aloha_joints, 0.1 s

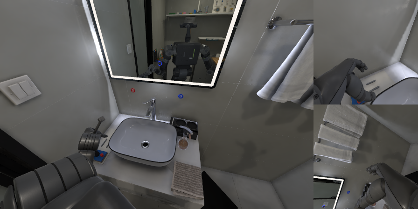R joints -6 32 45 120 93 -70 74, 383 -364 1127, 41 91 9, 85 -35 -38, 96, tips 15 -12 123, 21 106 124, 4 106 125, -13 107 122, -28 104 102. L joints -24 8 51 134 -5 -78 78, 196 579 911, 50 23 -83, 27 -96 -10, 70, tips 15 -4 125, 24 -89 125, 6 -89 125, -10 -41 66, -22 -39 59. Torso joints 333. Base. Head 35 36. Camera 66 49 1440, 65 47 -60, 58 -82 -1
[-0.415, 0.138, 0.882, 2.342, -0.080, -1.355, 1.367, 0.73, 0.015, -0.004, 0.125, 0.024, -0.089, 0.125, 0.006, -0.089, 0.125, -0.010, -0.041, 0.066, -0.022, -0.039, 0.059, -0.104, 0.556, 0.787, 2.102, 1.628, -1.214, 1.287, 1.00, 0.015, -0.012, 0.123, 0.021, 0.106, 0.124, 0.004, 0.106, 0.125, -0.013, 0.107, 0.122, -0.028, 0.104, 0.102, 0.333, 0.000, 0.000, 0.000, 0.617, 0.628]

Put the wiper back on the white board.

[-0.319, 0.250, 0.822, 2.329, -0.090, -1.490, 1.376, 0.73, 0.015, -0.004, 0.125, 0.024, -0.089, 0.125, 0.006, -0.089, 0.125, -0.010, -0.040, 0.065, -0.021, -0.039, 0.059, -0.101, 0.559, 0.784, 2.100, 1.626, -1.213, 1.289, 1.00, 0.015, -0.012, 0.123, 0.021, 0.106, 0.124, 0.004, 0.106, 0.125, -0.013, 0.107, 0.122, -0.028, 0.104, 0.102, 0.332, 0.000, 0.000, 0.000, 0.614, 0.627]
